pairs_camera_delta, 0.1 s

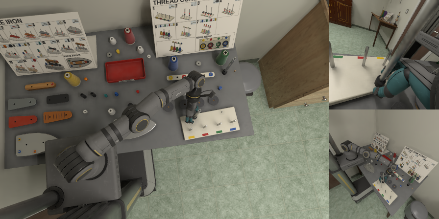R 147 35 1075, 31 38 87, -53 83 -17, 39, tips 12 13 104, 18 65 105, 4 65 105. Base. Camera 1095, 0 -20 -98

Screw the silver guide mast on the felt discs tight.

position x=+1 y=+0 z=+0 rotation rx=+0.0 ry=-1.7 rz=-8.1 thumb thumb_x=+0 thumb_y=+0 thumb_z=+0 index index_x=+0 index_y=+1 index_z=+0 middle middle_x=+0 middle_y=+0 middle_z=+0 | base forward=+0 left=+0 turn_left=+0.0
